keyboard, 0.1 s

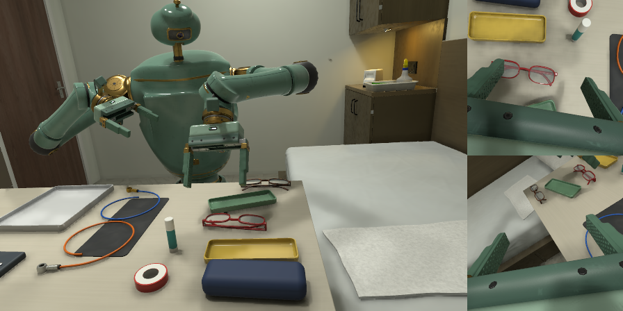R -275 136 825, 83 43 -35, -44 15 -88, 110. L -57 221 565, -10 81 -57, -96 7 26, 110. Camera 318, -2 29 96, 100 8 0

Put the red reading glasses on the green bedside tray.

R> f4 s2 L> f2 k1
